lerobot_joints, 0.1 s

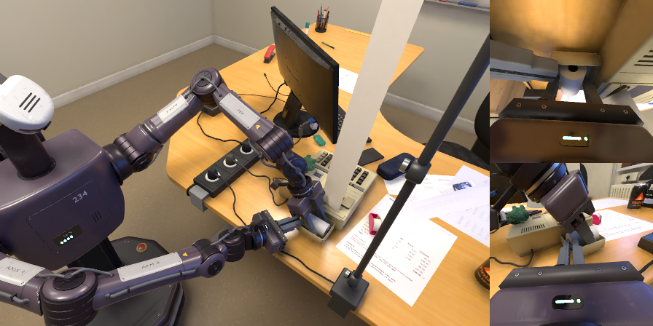R joints 92 -21 -113 55 9 -9 -74, 549 415 49, 40 91 -12, 92 -40 0, 5. L joints -26 123 21 93 -50 12 119, 598 451 41, 52 5 -85, 0 100 6, 46. Torso joints 411. Camera 747 -68 750, -46 56 -69, 77 64 1
{"right_j1.pos": 91.8, "right_j2.pos": -20.6, "right_j3.pos": -112.8, "right_j4.pos": 54.8, "right_j5.pos": 9.0, "right_j6.pos": -8.9, "right_j7.pos": -74.0, "right_grip.pos": 4, "left_j1.pos": -26.4, "left_j2.pos": 123.4, "left_j3.pos": 21.2, "left_j4.pos": 92.8, "left_j5.pos": -49.8, "left_j6.pos": 12.3, "left_j7.pos": 119.2, "left_grip.pos": 42, "t1.pos": 411.2}

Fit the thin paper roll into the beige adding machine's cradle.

{"right_j1.pos": 91.8, "right_j2.pos": -20.8, "right_j3.pos": -112.9, "right_j4.pos": 54.7, "right_j5.pos": 8.3, "right_j6.pos": -8.7, "right_j7.pos": -73.8, "right_grip.pos": 7, "left_j1.pos": -25.0, "left_j2.pos": 123.7, "left_j3.pos": 21.3, "left_j4.pos": 92.7, "left_j5.pos": -51.1, "left_j6.pos": 13.3, "left_j7.pos": 119.1, "left_grip.pos": 42, "t1.pos": 411.0}
